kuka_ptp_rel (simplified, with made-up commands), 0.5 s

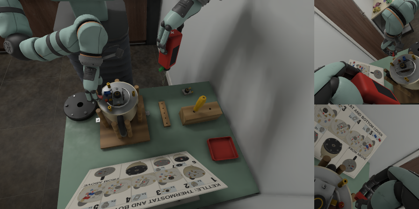R joints 44 4 -50 99 60 -149 139, 427 21 237, 0 0 -100, 93 -36 0, 7, tips 13 30 104, 18 50 105, 4 51 105. L joints 39 69 -13 117 123 -97 22, 409 252 420, 0 0 -100, -58 82 0, 36, tips 11 -14 104, 17 -62 105, 3 -63 105. Torso joints 381. Base. Camera 740 130 693, -47 17 -87, 19 98 8

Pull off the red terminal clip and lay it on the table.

R: PTP_REL {A1 -2.02, A2 25.73, A3 0.95, A4 14.45, A5 -1.36, A6 29.69, A7 -32.57}
R: GRIP(0.0)
R: SET_thumb({thumb_x 0.8, thumb_y -1.0, thumb_z 1.0})
R: SET_index({index_x -0.4, index_y 1.1, index_z 0.3})
L: PTP_REL {A1 -0.48, A2 0.18, A3 0.45, A4 -0.08, A5 0.21, A6 0.08, A7 -0.43}
L: GRIP(21.2)
